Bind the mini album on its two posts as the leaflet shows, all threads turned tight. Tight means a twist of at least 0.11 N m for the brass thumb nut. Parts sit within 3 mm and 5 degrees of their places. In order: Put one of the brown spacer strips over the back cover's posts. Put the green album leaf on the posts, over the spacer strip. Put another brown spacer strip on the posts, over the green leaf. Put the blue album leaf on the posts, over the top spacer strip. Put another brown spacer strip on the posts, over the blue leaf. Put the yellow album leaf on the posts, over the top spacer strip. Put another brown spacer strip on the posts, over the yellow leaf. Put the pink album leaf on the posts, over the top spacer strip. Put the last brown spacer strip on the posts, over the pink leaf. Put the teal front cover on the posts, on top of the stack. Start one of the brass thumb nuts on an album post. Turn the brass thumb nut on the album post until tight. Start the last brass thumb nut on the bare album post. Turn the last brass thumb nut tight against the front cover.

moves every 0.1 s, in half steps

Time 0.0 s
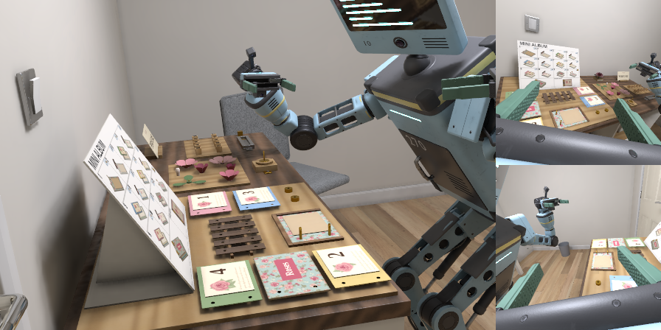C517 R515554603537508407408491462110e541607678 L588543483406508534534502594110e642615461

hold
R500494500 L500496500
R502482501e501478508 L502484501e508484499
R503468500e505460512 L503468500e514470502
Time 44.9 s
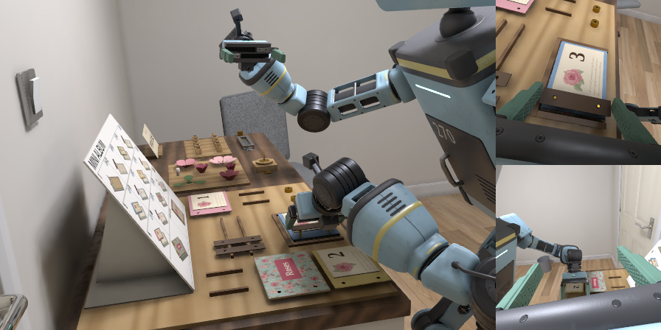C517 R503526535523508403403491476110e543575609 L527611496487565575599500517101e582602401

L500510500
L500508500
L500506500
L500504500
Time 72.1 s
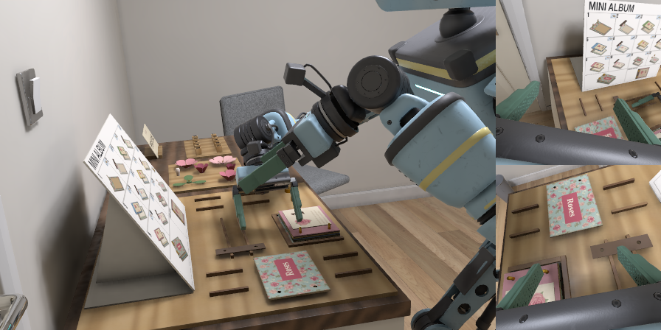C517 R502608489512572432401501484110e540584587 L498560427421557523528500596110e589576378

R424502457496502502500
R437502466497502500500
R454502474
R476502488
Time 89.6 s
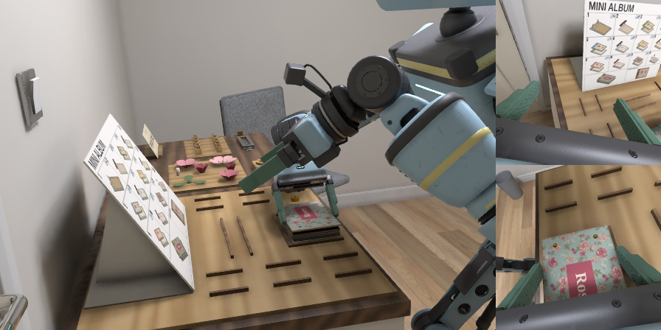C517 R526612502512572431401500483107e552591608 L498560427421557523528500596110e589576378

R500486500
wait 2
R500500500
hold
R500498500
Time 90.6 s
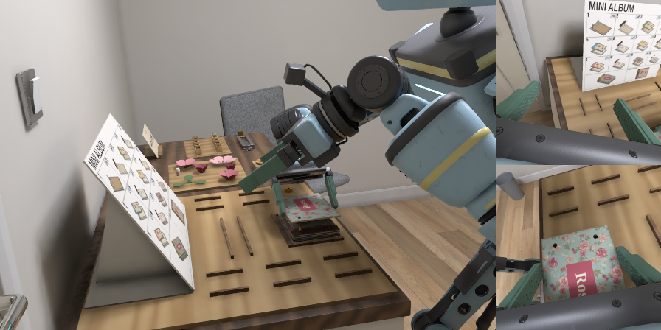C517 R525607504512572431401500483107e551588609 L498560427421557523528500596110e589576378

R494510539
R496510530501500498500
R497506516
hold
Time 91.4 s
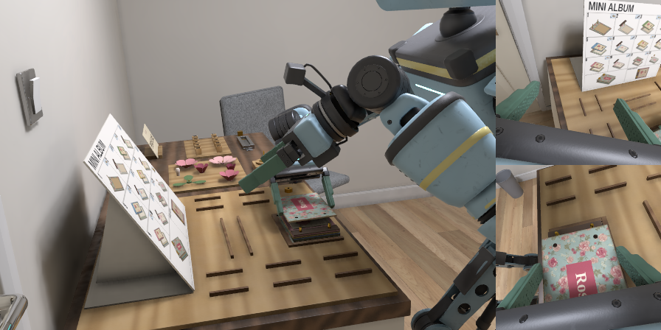C517 R525610508512572432401500484107e553588613 L498560428421557523528500596110e589576378

R506504458504500501500
R504504467
R503504481502502501500
R501506496
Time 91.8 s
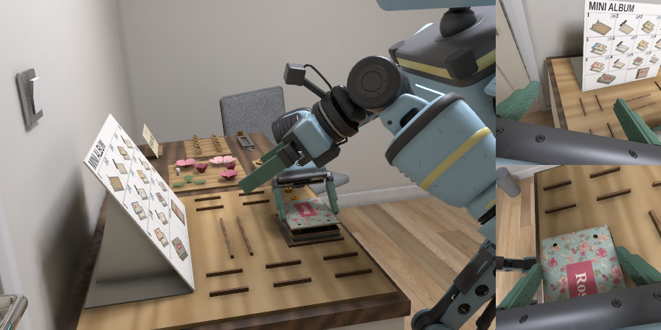C517 R525611502511574433401500484107e550589607 L498560427421557523528500596110e589576378

R502508501
R502512501
R500512500
R500510500
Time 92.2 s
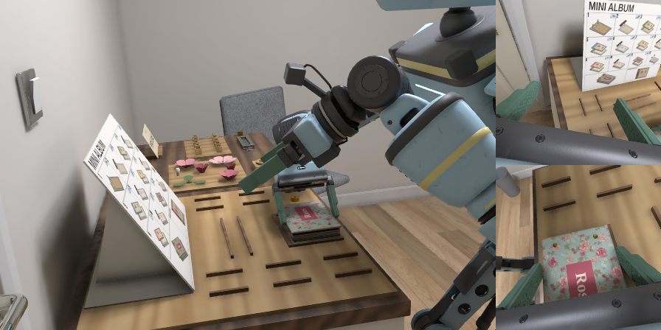C517 R526613502510574433401500484107e551590607 L498560427421557523528500596110e589576378

R500508500
R500508500
hold
hold
hold
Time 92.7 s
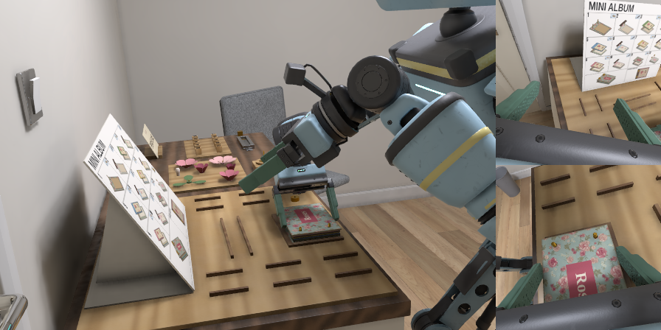C517 R526614502511574433401500484107e551591607 L498560427421557523528500596110e589576378

R500500500500500500510
hold
hold
hold
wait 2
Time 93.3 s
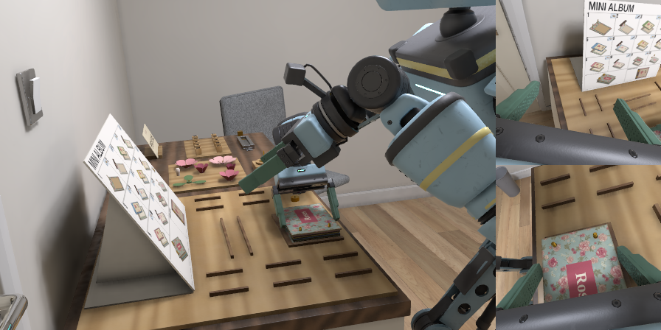C517 R526614502511574433401500484110e551591607 L498560427421557523528500596110e589576378

R500488500
R500474503
R498468514507500501500
R497472531514500502500
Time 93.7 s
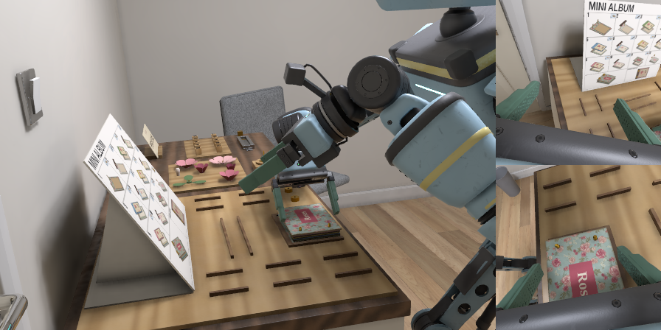C517 R526610503510575435401500484110e550588608 L498560427421557523528500596110e589576378

R495484553523500504500
R494498573530500504460
R493504580535498505460
R495504581537498505460
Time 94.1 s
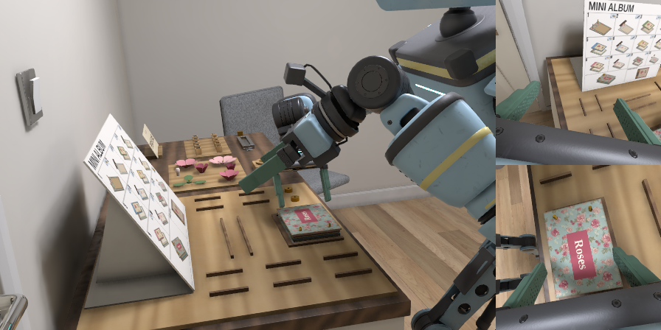C517 R524608517508587452401500484090e548581613 L498560427421557523528500596110e589576378

R493504583537500505460
R493504583535500505460
R493502583535500505500
R495502581535500505500
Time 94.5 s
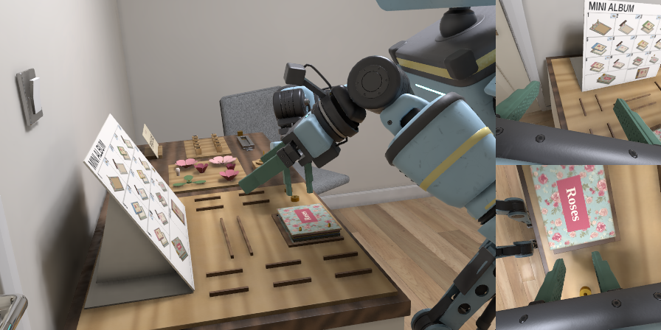C517 R523609536504597476401500484036e549574619 L498560427421557523528500596110e589576378

R495500574533500504500
R496502567530500504500
R496510549522498502500
R497516529513498503500
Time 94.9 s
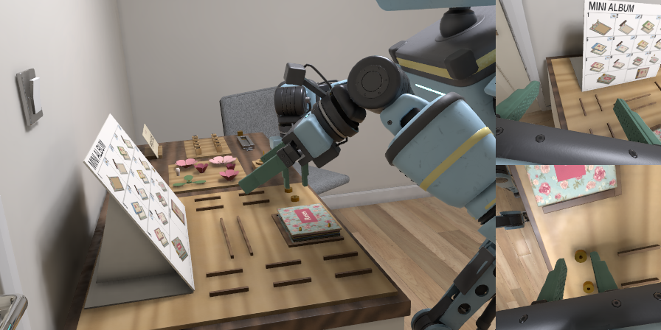C517 R522610550501600497401500484036e549570622 L498560427421557523528500596110e589576378

R498512512506500502500
R500504503
hold
hold
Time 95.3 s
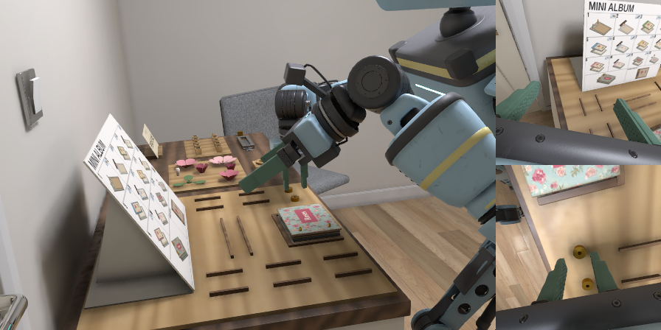C517 R522612551500600500401500484036e550570622 L498560427421557523528500596110e589576378

R498518499
R497534500
R499536502
R499526502
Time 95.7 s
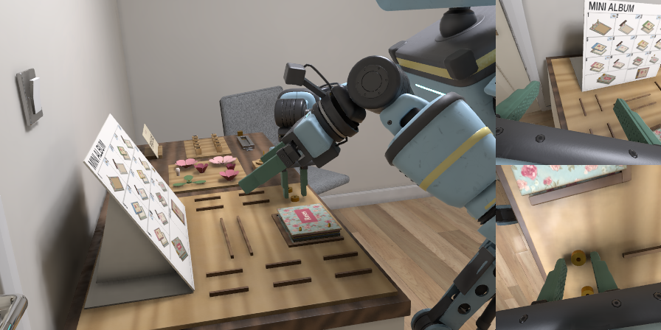C517 R521618552500600500401500484036e551572623 L498560427421557523528500596110e589576378

R500516500
R500510500
hold
hold
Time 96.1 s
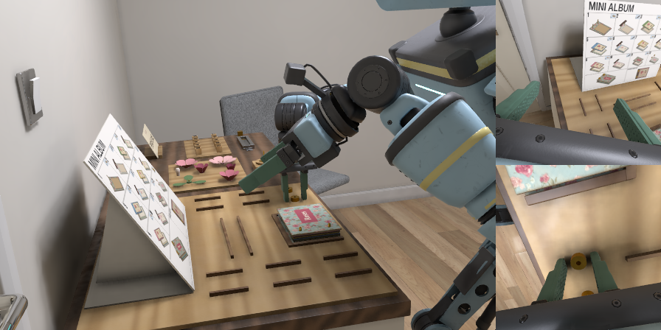C517 R521620552500600500401500484036e551573623 L498560427421557523528500596110e589576378

R498498499500500500464
hold
R500500500
hold
hold
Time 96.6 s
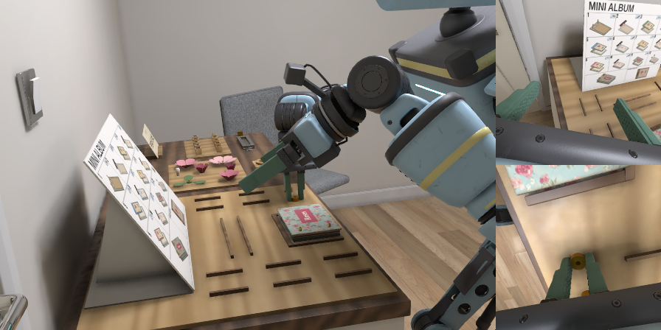C517 R521619551500600500401500484021e551573622 L498560427421557523528500596110e589576378

hold
R500488500
R501472498
R498454493
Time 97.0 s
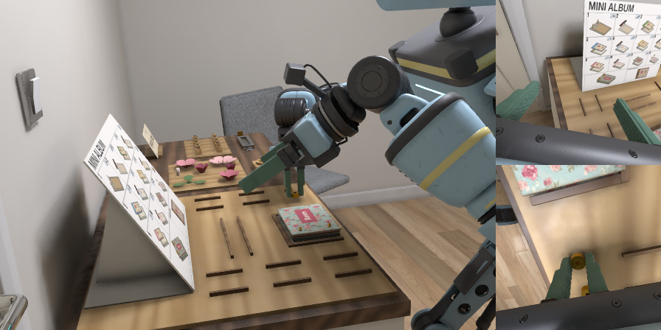C517 R521615551500600500401500484021e551572622 L498560427421557523528500596110e589576378

R498446480e477472484
R495460449500494500500e460462461
R494482420501488498500e451474433
R493494403500486500500
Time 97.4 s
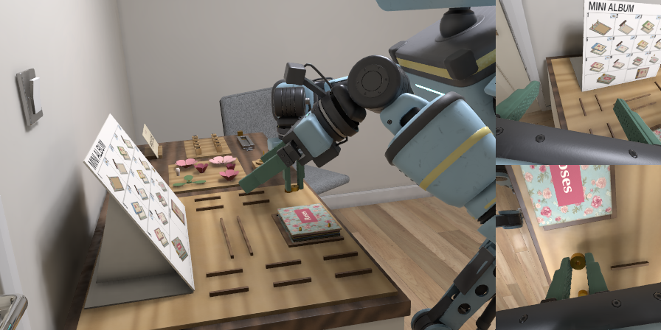C517 R520608538500600500402500478021e543566614 L498560427421557523528500596110e589576378

R492502400500486500500
R493504403500486500500
R493502403499486502500
R493504403499486502500
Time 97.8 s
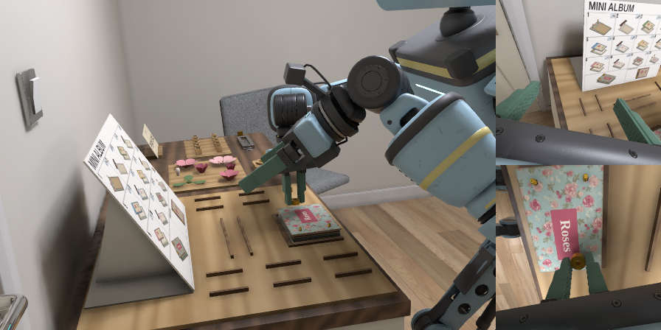C517 R519609517500600501405500468021e535567593 L498560427421557523528500596110e589576378

R493504406499488502500
R494502417499490502500
R495502431500490500500
R495502449498492499500
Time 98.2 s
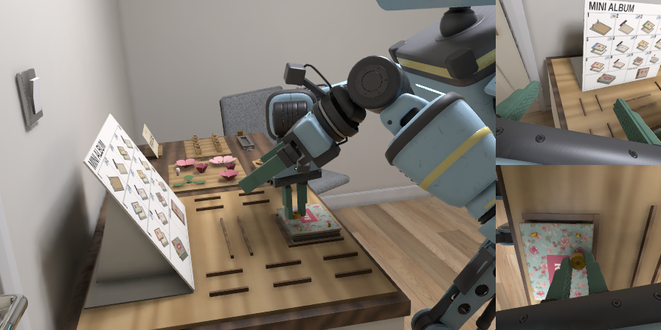C517 R518609499500600501408501460021e533566576 L498560427421557523528500596110e589576378

R497500466
R497500485499498502500
R499500494
hold
hold
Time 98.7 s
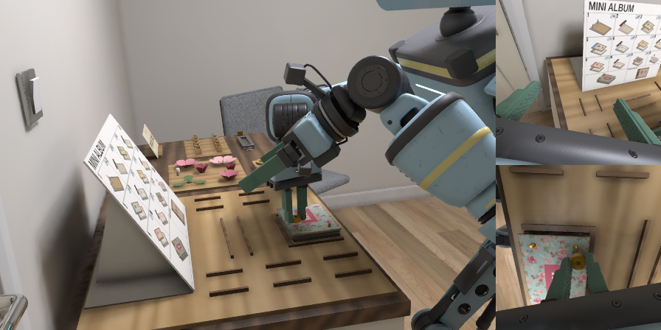C517 R517610496500600500409500459021e532565571 L498560427421557523528500596110e589576378

R504502493
R508504484
R510506482
R509504486
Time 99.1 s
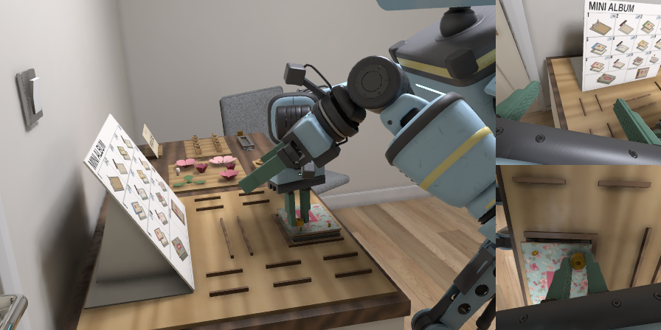C517 R519610493500600500409500459021e533566569 L498560427421557523528500596110e589576378

R505504494
R501506498
R500508500
R500508500
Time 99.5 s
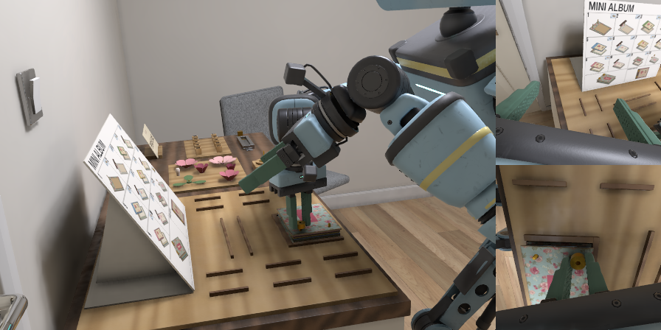C517 R519612493500600500409500459021e533566568 L498560427421557523528500596110e589576378

R500506500
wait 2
R498496499
R500492497
hold
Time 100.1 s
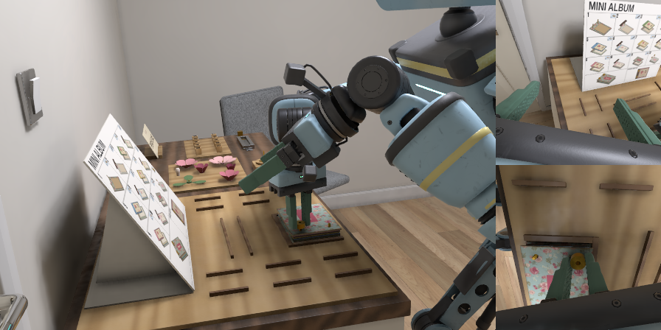C517 R519611492500600500409500459021e533566568 L498560427421557523528500596110e589576378

R500500500
R500506500
R500508500
R500506500
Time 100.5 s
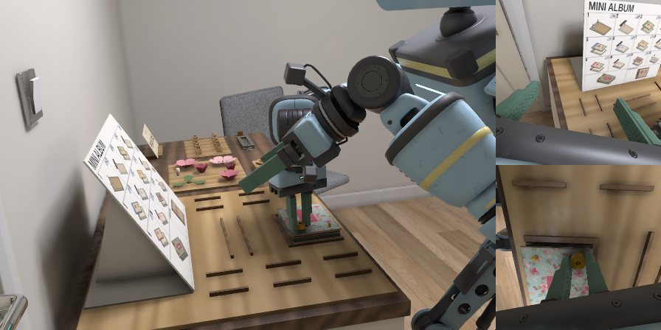C517 R519612492500600500409500459021e533566568 L498560427421557523528500596110e589576378

hold
hold
R500498503
R499494504
hold
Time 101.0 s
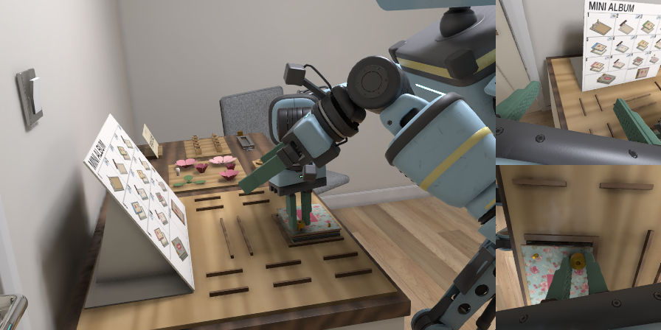C517 R519611493500600500409500459021e533566568 L498560427421557523528500596110e589576378

R499500502
R500506500
R500508500
hold
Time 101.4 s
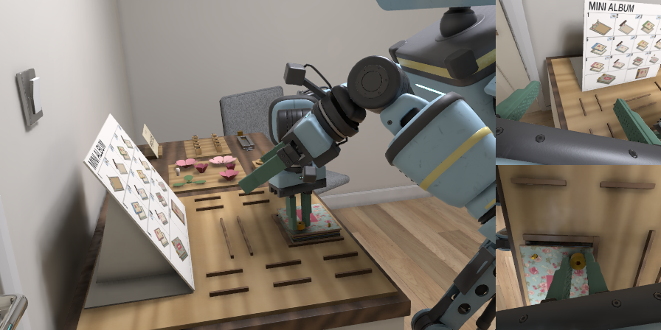C517 R519612493500600500409500459021e533566569 L498560427421557523528500596110e589576378

hold
R500500500
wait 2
R500504500
R500506500500508500500
R500504500500542500500
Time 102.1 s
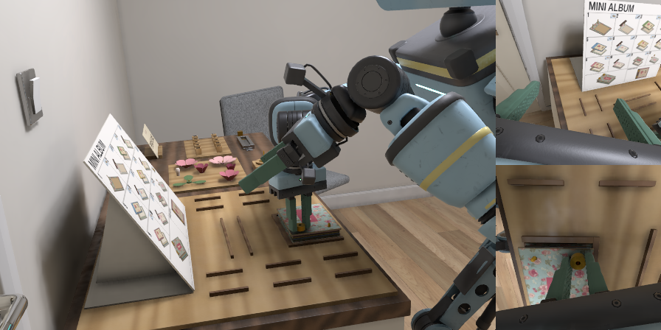C517 R519613493500600500406500465021e533567569 L498560427421557523528500596110e589576378

R500500500500580500500
R500500500500596500500
R500500500500600500500
R500500500502600501500e497494500
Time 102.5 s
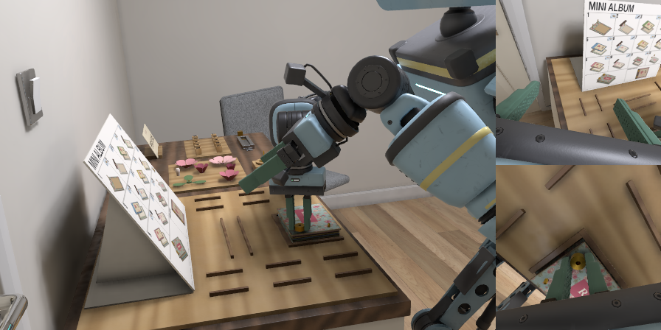C517 R519613493500600500407500536021e534570568 L498560427421557523528500596110e589576378

R499500502502600501500
R499500502502600501500
R499500502502602501500e500500500
R497500500502602501500e497490503
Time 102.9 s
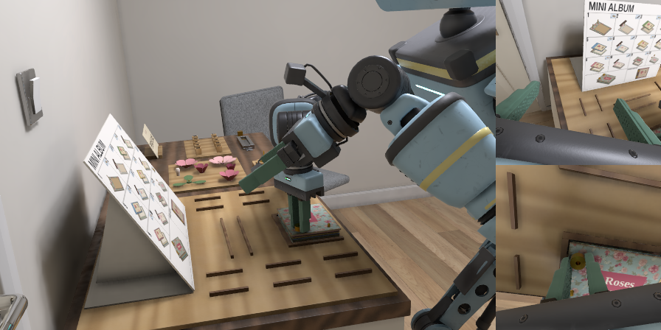C517 R519613493501600500457501590021e534570568 L498560427421557523528500596110e589576378

R496500502502602501500
R497500503502600501500
R497500503502600501500e499494502
R497500503502602501500
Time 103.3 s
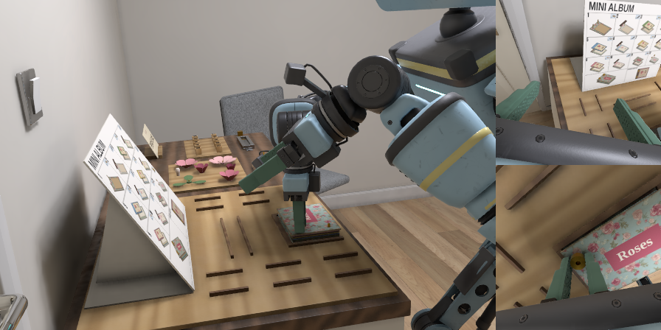C517 R519613492501600499530501595021e534569568 L498560427421557523528500596110e589576378

R496500505502602501500
R496500505502602501500
R498500506504600501500
R498500506503602500500
